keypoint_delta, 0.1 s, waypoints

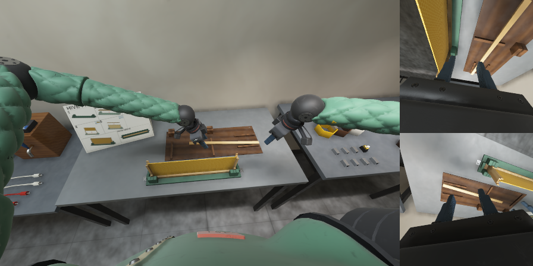R 313 524 400, -12 98 17, -81 0 -58, 50. L 25 618 450, 43 90 2, -6 0 100, 47. Head -9 50. Camera 808, 0 77 64, 100 0 0

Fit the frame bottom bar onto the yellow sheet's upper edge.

R500499498500501501500501501 L530510528498500504502500504 E498498
